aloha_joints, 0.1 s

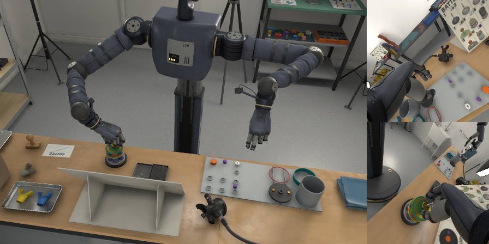R joints 51 45 -55 89 99 -83 -73, 488 -189 104, 0 0 -100, -29 96 0, 22, tips 15 28 125, 23 66 126, 6 65 125, -10 40 66, -22 39 59. L joints 88 94 -88 128 66 -60 41, 440 379 234, 0 0 -100, -100 0 0, 31, tips 15 -24 125, 24 -70 126, 6 -70 125, -10 -40 66, -21 -39 59. Torso joints 830. Base. Camera 1375 335 1112, -73 -18 -66, -26 96 3
[1.531, 1.632, -1.536, 2.242, 1.160, -1.048, 0.718, 0.32, 0.015, -0.024, 0.125, 0.024, -0.070, 0.126, 0.006, -0.070, 0.125, -0.010, -0.040, 0.066, -0.021, -0.039, 0.059, 0.892, 0.785, -0.960, 1.555, 1.724, -1.449, -1.275, 0.23, 0.015, 0.028, 0.125, 0.023, 0.066, 0.126, 0.006, 0.065, 0.125, -0.010, 0.040, 0.066, -0.022, 0.039, 0.059, 0.830, 0.000, 0.000, 0.000]

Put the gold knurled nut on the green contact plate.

[1.532, 1.634, -1.535, 2.247, 1.160, -1.051, 0.720, 0.32, 0.015, -0.024, 0.125, 0.024, -0.070, 0.126, 0.006, -0.070, 0.125, -0.010, -0.041, 0.067, -0.021, -0.039, 0.059, 0.912, 0.758, -0.970, 1.516, 1.737, -1.514, -1.368, 0.18, 0.016, 0.028, 0.125, 0.023, 0.061, 0.126, 0.006, 0.060, 0.125, -0.010, 0.041, 0.066, -0.022, 0.039, 0.059, 0.830, 0.000, 0.000, 0.000]
